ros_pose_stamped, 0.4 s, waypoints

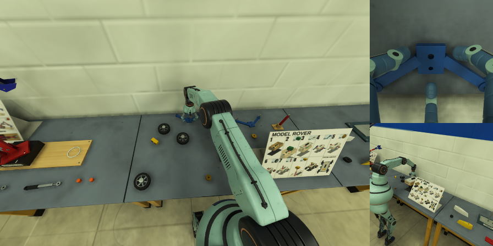R 680 126 25, 1 1 -100, 51 86 1, 63, tips 0 -39 147, 35 20 146, -35 20 146. Base. Camera 43 205 767, 62 -4 -78, -7 -100 0
pose: {position: {x: 0.6804, y: 0.1260, z: 0.0255}, orientation: {x: 0.263, y: 0.965, z: 0.004, w: 0.004}}
gripper: {position: 0.0635}
thumb: {thumb_x: 0.0000, thumb_y: -0.0393, thumb_z: 0.1466}
index: {index_x: 0.0349, index_y: 0.0200, index_z: 0.1465}
middle: {middle_x: -0.0345, middle_y: 0.0196, middle_z: 0.1462}
base: {forward: 0.0000, left: 0.0000, turn_left: 0.000}

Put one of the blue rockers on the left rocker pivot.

pose: {position: {x: 0.6815, y: 0.1259, z: 0.0137}, orientation: {x: 0.263, y: 0.965, z: 0.004, w: 0.005}}
gripper: {position: 0.0636}
thumb: {thumb_x: 0.0000, thumb_y: -0.0396, thumb_z: 0.1466}
index: {index_x: 0.0352, index_y: 0.0202, index_z: 0.1464}
middle: {middle_x: -0.0340, middle_y: 0.0197, middle_z: 0.1461}
base: {forward: -0.0001, left: -0.0001, turn_left: 0.000}
